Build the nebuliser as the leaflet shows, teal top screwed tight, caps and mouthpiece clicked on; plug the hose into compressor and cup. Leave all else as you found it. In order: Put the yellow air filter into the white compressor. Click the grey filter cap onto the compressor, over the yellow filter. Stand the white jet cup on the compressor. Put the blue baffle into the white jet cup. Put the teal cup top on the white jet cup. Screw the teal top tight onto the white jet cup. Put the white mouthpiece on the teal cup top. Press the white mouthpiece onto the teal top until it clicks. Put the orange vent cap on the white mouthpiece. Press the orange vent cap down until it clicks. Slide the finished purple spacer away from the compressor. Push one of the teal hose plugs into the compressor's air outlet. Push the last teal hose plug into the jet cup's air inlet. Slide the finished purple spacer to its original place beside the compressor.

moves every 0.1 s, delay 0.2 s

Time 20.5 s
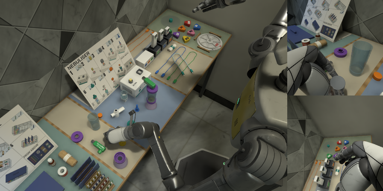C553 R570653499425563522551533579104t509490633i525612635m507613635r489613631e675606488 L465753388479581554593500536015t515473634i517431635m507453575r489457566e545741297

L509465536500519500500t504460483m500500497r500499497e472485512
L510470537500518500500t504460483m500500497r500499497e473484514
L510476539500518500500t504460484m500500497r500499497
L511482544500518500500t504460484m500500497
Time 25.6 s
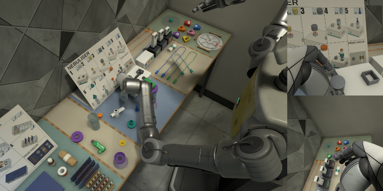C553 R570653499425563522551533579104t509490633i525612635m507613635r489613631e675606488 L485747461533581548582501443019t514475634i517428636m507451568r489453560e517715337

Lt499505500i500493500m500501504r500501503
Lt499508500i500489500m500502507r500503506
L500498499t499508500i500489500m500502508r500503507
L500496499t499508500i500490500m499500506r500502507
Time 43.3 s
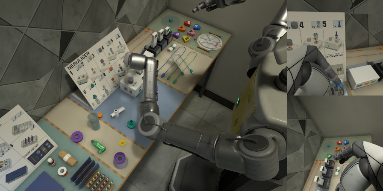C553 R570653499426563522551533579102t509492634i526611635m507612635r489543572e675606489 L497729481543579544581488443003t516468634i518446635m507451568r489453560e515698356

R483499480500497497500t502510500i500492499m500490500 L500499499
R478499475499496496500t502509500m500489500 Li500498501
R477500474499496496500t501504500i500498499m500495500e422555550 Lt500499500
R478500474499496496500t501503500i500496500m500495500e427536531 Lt500501499i499495501
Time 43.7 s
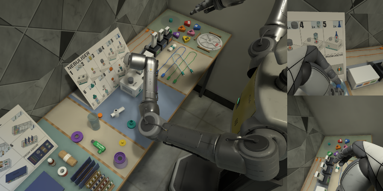C553 R562653490428567518549531582079t511504634i526600635m506599635r489543572e657618504 L496729481543579544581488443006t515471635i518446635m507451568r489453560e515698357

R479498472500495496500t500504500m500498500r500500499e443506512 Lt499505499i498490501m500501504r500501503
R480497470500496496500t500499500i500499500m501500500e454486501 Lt499508499i497479501m500502507r500501505
R477497466500495496500t500502500i500498500m500499500e453477494 Lt499507500i498480500m500502508r500501506
R470497461499494495500t500499500e445475490 L501497498t500503500i499487498m500500503r500501506
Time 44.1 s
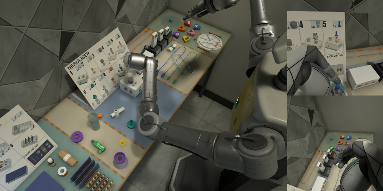C553 R554653480431571514546529584074t511507634i526597635m507597635r489543571e631623512 L496730481543579544581488443013t514475634i517439637m507452572r489454563e515698356

R465498459499493493500t500501500m500498500r500500501e440476485 L500492499t500499501i499491499m500500502r500501505
R464499458500493493500e441476480 L500485499t501497501i500499500m500501503r500502504
R466499457500493493500e447474475 L496481486i500501500m500501504
R467498456500492493500e455472471 L490482468t500497499i500502500m500500502e483497474
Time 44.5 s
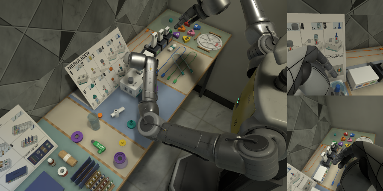C553 R539653463437578507541525588072t511507634i526595635m507595635r489543571e604612505 L496726481543579544581488443021t514477634i516425635m507453577r489456570e514697356

R467498455500492493500e460470467 L484488455t501497499i500502500m500499502e481502461
R466499456500493494500e465470464 L481496448500500500500e484506456
R466505458499493494500e467473462 L479501446t501497500e486507453
R468514460499493494500e467481462 L479502446e489505453
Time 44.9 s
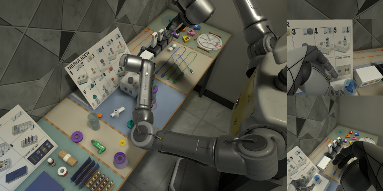C553 R525653444446584502534520592072t511507634i526595635m507595635r489543572e585598490 L490722464542579544582488443017t515473634i516427635m507453579r489457571e507698340

R472524466500492493500e464496468 L479501447e491503453
R476534471501491492500e461511475 L480502447e493501453
R480542476501491492500 L479502447e494499453
R484547481502491493500 L479502446e496497454
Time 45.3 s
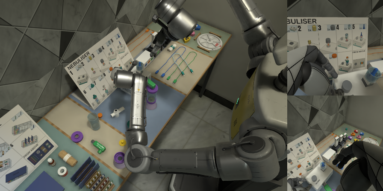C553 R512663429456590497526516595072t511507634i526595635m507595635r489543572e570595474 L480723441542579544582488443014t515471634i516427635m507453580r489457571e503700319

R488550484502492494500 L480501446
R490550485501493494500 L480500447
R489550486501493494500 L480502447
R489550487502493494500 L480502448
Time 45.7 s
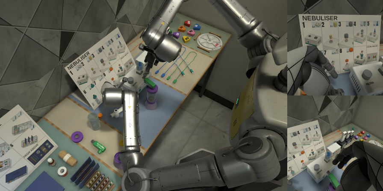C553 R505688420468595495514510598072t511507634i526595635m507595635r489543572e555606467 L469724414542579544582488443014t515471634i516427635m507453580r489457571e502699298

R489550486502493494500 L480501448
R489551486501493494500 L480501448
R489550486501493494500 L480501448
R489550487502493494500 L480501448
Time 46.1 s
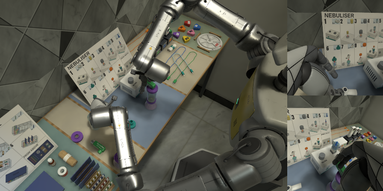C553 R500710414478597496505506600072t511507634i526595635m507595635r489543572e544620459 L460725391542579544581488443014t515471634i516427635m507453580r489457571e505695280

R489550487502493494500 L481501450
R489550487501494494500 L482500453e506486476
R489550487501494494500 L486500462
R489550487502493494500 L490500473
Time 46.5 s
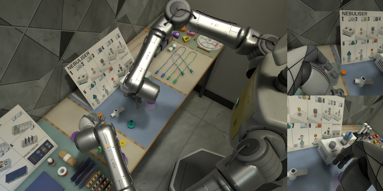C553 R495730409487599497497503600072t511507634i526595635m507595635r489543572e536636449 L452725372542579544581488443014t515471634i516427635m507453580r489457571e508690266

R489549487502493494500 L495500486
R490547487501493495500
R493538490501495496500 L502499500
R495525494501497498500
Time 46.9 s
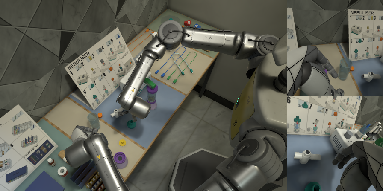C553 R490754402499600500485500599072t511507634i526595635m507595635r489543572e532653438 L449726364543579544581488443014t515471634i516427635m507453580r489457571e510688263

R498513497500498499500
hold
hold
hold
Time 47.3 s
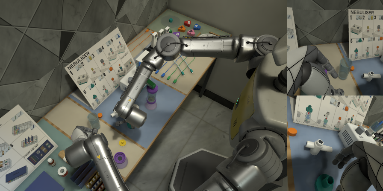C553 R488759401501600500483500599072t511507634i526595635m507595635r489543572e531659433 L449726364543579544581488443014t515471634i516427635m507453580r489457571e510688263

L501499501
hold
hold
R503498501 L502499502
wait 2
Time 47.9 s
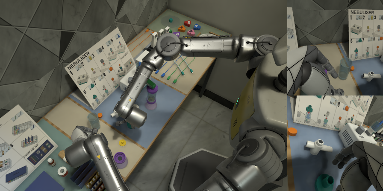C553 R489759401500600500483500599072t511507634i526595635m507595635r489543572e531659434 L449726364543579544581488443014t515471634i516427635m507453580r489457571e510688263

hold
R501506500t500502500i500498500m500498500
R501514500t501504500i500495500m500495500
R501517501t501504500i500495500m500495500
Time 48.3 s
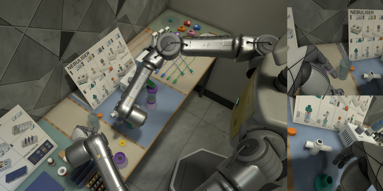C553 R489760401500600500483500599071t511507634i526595635m507595635r489543572e532660433 L449726365543579544581488443014t515471634i516427635m507453580r489457571e510688263

R500515501t501504500i500495500m500495500
R501513500t501504500i500495500m500495500
R501511500t501504500i500495500m500495500 L502498501
R501507501t501504500i500495500m500495500
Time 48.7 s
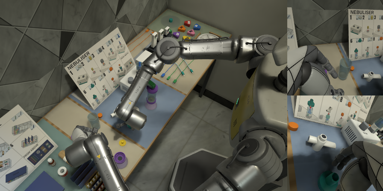C553 R489767401501600500483500599061t512512634i525589635m507589635r489543572e532665431 L449726365543579544581488443014t515471634i516427635m507453580r489457571e510688263

R502504501t501504500i500495500m500495500
Rt501504500i500495500m500495500
Rt501504500i500495500m500495500
Rt501504500i500495500m500495500
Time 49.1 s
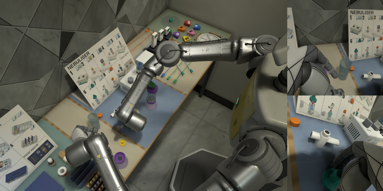C553 R489770401500600500483500599050t513517634i526583635m507583635r489543572e532667431 L449726365543579544581488443014t515471634i516427635m507453580r489457571e510688263

Rt500499500i500495500m500495500
Rt500504500i500498500m500498500
Rt501516498i499494499m500494498r500500497
R501498501t502528494i499490497m500490496
R501491501t503530493i499487497m499488496r500500497
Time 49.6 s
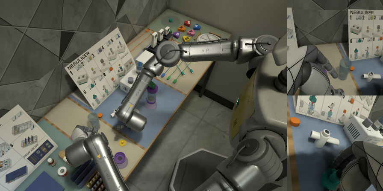C553 R489770401500600500483500599044t513518634i526578636m507578636r489543572e532667431 L449726365543579544581488443014t515471634i516427635m507453580r489457571e510688263

R501482501t503530492i498485496m499485495r500500497
R502474504500497500500t502529492r500500497
R502466507500492500500t502529492r500500497e500476518
R503458511499488500500t502529493i498484497r500500497e502466525
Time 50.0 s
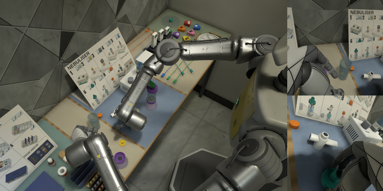C553 R489765401500600500483500598041t514521634i526578635m506578635r489543567e532661433 L449726365543579544581488443014t515471634i516427635m507453580r489457571e510688263

R503452515499485500500t502529493r500501497
R503448516500484500500t502529492r500501497
R503447516500484500500t502529492
R503448517500483500500t502529492r500501498
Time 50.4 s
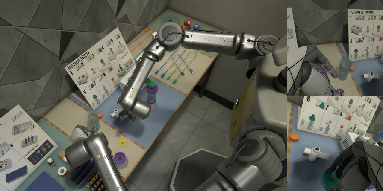C553 R489746406500600499464500593041t514521634i525578636m506577635r489544563e534643445 L449726365543579544581488443014t515471634i516427635m507453580r489457571e510688263

R503450519500483499500t502529492
R504456523500483499500t502529492m500486496r500501499
R505462529500482500500t502529492r500502499
R505470536500482500500t502529492
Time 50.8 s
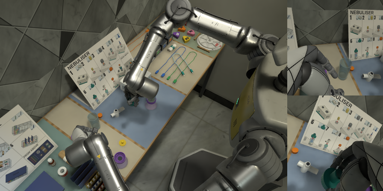C553 R490722415500600499438500579041t514521634i525578636m506577635r489545561e542624459 L449726365543579544581488443014t515471634i516427635m507453580r489457571e510688263

R506477543500483500500t502529492
R507487548500483500500t502529492
R508494552499483499500t501529492
R508498555499483499500t501529492
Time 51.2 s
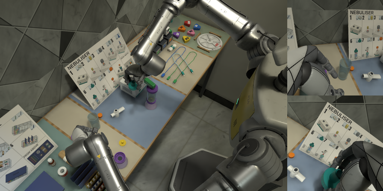C553 R492712433500600500419500559041t514521634i526578636m506578635r489547560e558616478 L449726365543579544581488443014t515471634i516427635m507453580r489457571e510688263

R508499554500483500500t501529492
R507501550500483501500t501529492e539503530
R507504546500484500500t501529492e535506525
R506510544500485500500t501529492e530512522
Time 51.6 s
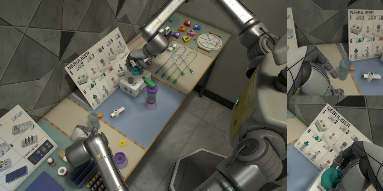C553 R495712456501600499407501536041t514521634i526578636m506578635r489547560e577617495 L449726365543579544581488443014t515471634i516427635m507453580r489457571e510688263

R506518545500486500500t501529492e524517519
R506523541500487500500t501529492e517519515
R505525533499488500500t501529492
R504523519499492501500t501529492
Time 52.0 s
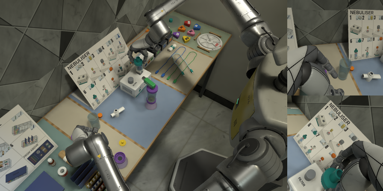C553 R497719475502600500401502515041t514521634i526578636m506578635r489547560e589623504 L449726365543579544581488443014t515471634i516427635m507453580r489457571e510688263

R502518507t501529492
R501510500t501529492
Rt501529492
Rt500529492
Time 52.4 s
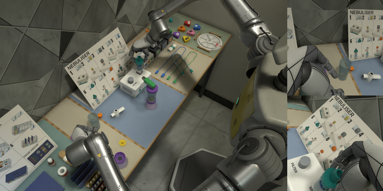C553 R498727480501600499400501508041t514521634i526578636m506578635r489547560e590628506 L449726365543579544581488443014t515471634i516427635m507453580r489457571e510689263

R502499499t500529492
Rt500529492
Rt500529492
Rt500529492
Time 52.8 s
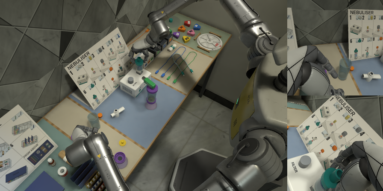C553 R498727480501600499400501508041t514521634i526578636m506578635r489547560e590628506 L449726365543579544581488443014t515471634i516427635m507453580r489457571e510689263

Rt500529492
Rt500529492
Rt500529492
Rt500529492
Rt500529492
R502500498t500529492
R503502498t500529492
R503503498t500529492
R502504498t499529492
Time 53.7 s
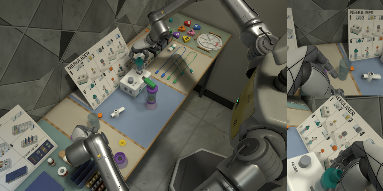C553 R498728480501600499400501508041t514521634i526578636m506578635r489547560e590629506 L449726365543579544581488443014t515471634i516427635m507453580r489457571e510689263

R501505499t499529492
R501505500t499529492
R502504500501504500500t499529492
R502503499501512500500t499529492
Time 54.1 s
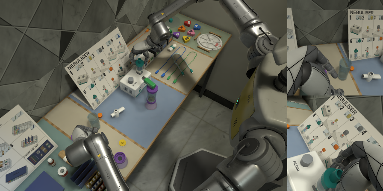C553 R498730480501600499400501508041t514521634i526578636m506577635r489547560e589630506 L449726365543579544581488443014t515471634i516427635m507453580r489457571e510689263

R502502498500525499500t499529492
R502502499500541499500t499529492i498484496m501486496
R501502500501551499500t499529492
R501502500502554498500t499529492
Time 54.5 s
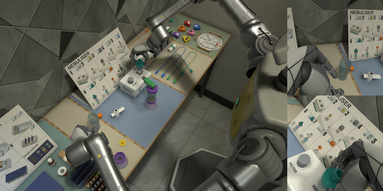C553 R499731480501600498406502535041t514521634i526578636m506578635r489547560e585630504 L449726365543579544581488443014t515471634i516427635m507453580r489457571e510688263

R501502499501554498500t499529492
R502502499501554498500t499529492i498485496m499487496
R503502499501554498500t499529492
R502502499501554498500t499529492
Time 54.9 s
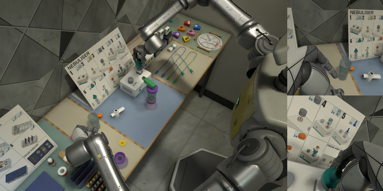C553 R498731480500600498460502592041t514521634i526578635m508577635r489547560e570635496 L449726365543579544581488443014t515471634i516427635m507453580r489457571e510689263

R502502499501554498500t499530492
R502501499500555498500t499530492
R502501499500549499500t499530492
R502502499500540499500t499529492
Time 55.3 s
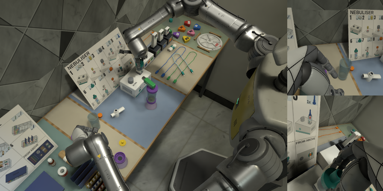C553 R499731480501600499549501587041t514521634i526578635m507577635r489547560e558644487 L449726365543579544581488443014t515471634i516427635m507453580r489457571e510689263

R502501499500527499500t499529492
R502501500500513500500t499529492
R502501500t499529492
R502501500499500500500t499529492
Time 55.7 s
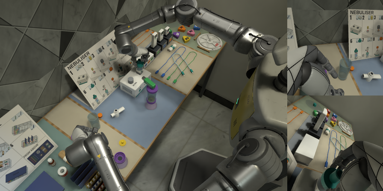C553 R499731480501600499581500559041t514521634i526578635m507577635r489547560e554649484 L449726365543579544581488443014t515471634i516427635m507453580r489457571e510688263

Rt499529492
Rt499529492
Rt499515497i499492498m500493498
R502500500t500500501i500499500m500499500
Rt500499500i500501500m500501500
R501500500
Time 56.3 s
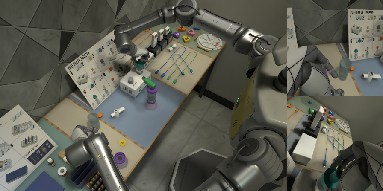C553 R499731480501600499581500559042t513519634i526578635m507577635r489547560e554649484 L449726365543579544581488443014t515471634i516427635m507453580r489457571e510689263

R501499500t500501499i500501500m500501500
Rt500500499i500501500m500501500
R502499500500496500500t499496500i500505500m500505500
R502499500500489500500t499493500i499510500m500510500r500498505
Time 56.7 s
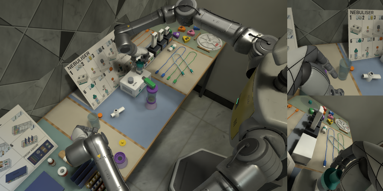C553 R499731480501600498581500559045t513518634i526580635m507579635r489547560e554649484 L449726365543579544581488443014t515471634i516427635m507453580r489457571e510688263

R501499501500475501500m500510500
R501499500499459501500t500497500m500505500r500499506e509480508
R501498500499450501500i500501500r500499506
R501498500499447501500t500501500r500499505
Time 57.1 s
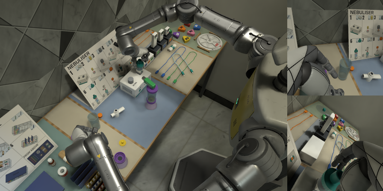C553 R499731480501600499553500585062t512512634i525589635m507590635r489545565e557644486 L449726365543579544581488443014t515471634i516427635m507453580r489457571e510688263

R501499500500447501500r500499504
R501499500500447501500r500499502
R501499500499447501500
R501499500499447501500
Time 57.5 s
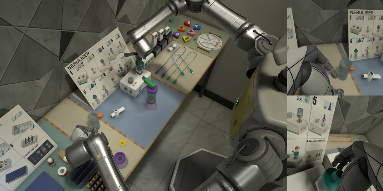C553 R499731480502600499465501594061t512512634i526589635m507589635r489544571e568635495 L449726365543579544581488443014t515471634i516427635m507453580r489457571e510688263

R501499501499447501500e536493521
R502499500498447501500
R502499500498451501500
R502499501498460501500
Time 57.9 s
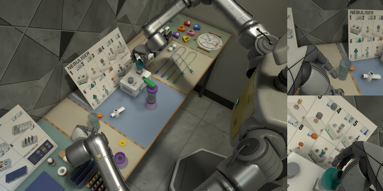C553 R499731479503600500412502548061t512512634i526589635m507589635r489543571e584631504 L449726365543579544581488443014t515471634i516427635m507453580r489457571e510688263

R499498501498474502500e509500504
R498498501499489502500
hold
hold
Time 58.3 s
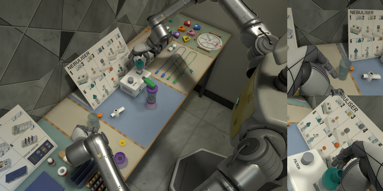C553 R499731480501600500400501507061t512512634i526589635m507589635r489543571e589630506 L449726365543579544581488443014t515471634i516427635m507453580r489457571e510689263

hold
Rt501504500i500496500m500496500
Rt501505500i500495500m500495500
Rt501505500i500495500m500495500
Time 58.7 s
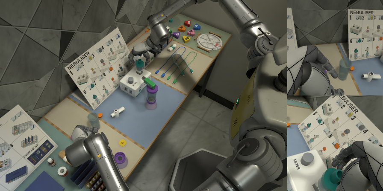C553 R499731480501600500400501508057t513514634i526587635m507587636r489543571e589631506 L449726365543579544581488443014t515471634i516427635m507453580r489457571e510688263

Rt501504500i500495500m500495500
Rt501504500i500495500m500495500
Ri500495500m500495500
Rt500499500i500495500m500495500
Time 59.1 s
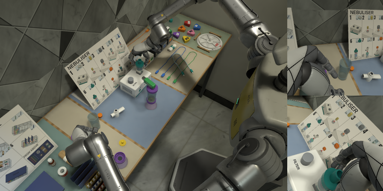C553 R499731480501600500400501508046t513519634i526581635m507581636r489543571e589631506 L449726365543579544581488443014t515471634i516427635m507453580r489457571e510688263

Rt500500501i500499500m500499500
Rt501512498i499496499m500496498r500500498
Rt502524495i499492498m500492497r500500497
Rt503530492i499487497m499487495r500500497
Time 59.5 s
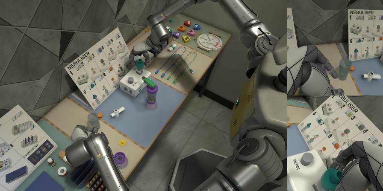C553 R499731480501600500400501508044t513519634i526579635m507579635r489543571e589631506 L449726365543579544581488443014t515471634i516427635m507453580r489457571e510688263

Rt502527493r500500497
R502500499500504500500t502528493i498485497m499484496r500500497
R502501499500512500500t502528493m500485496r500500497
R502502499500525499500t502528493r500500497
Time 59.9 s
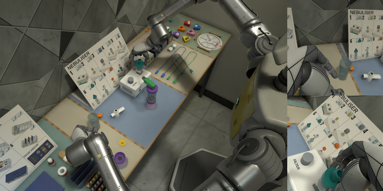C553 R499731480501600499401501511041t514522634i526579635m506579635r489543567e589631506 L449726365543579544581488443014t515471634i516427635m507453580r489457571e510688263

R501502500500540499500t502528493r500501497
R501502500501550499500t502528493r500501497
R501502500502554499500t502528493
R501501500502555499500t502529493r500501498
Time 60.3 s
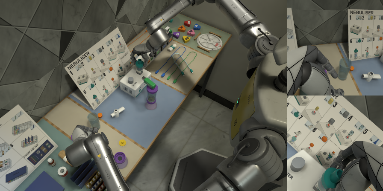C553 R499731480501600498427502568041t514521634i526578635m507578635r489544562e582632503 L449726365543579544581488443014t515471634i516427635m507453580r489457571e510688263

R502501500501554499500t502529493
R502502499501554498500t502529492r500501499
R502502500501554498500t502529492r499502499
R502501500501555498500t502529492
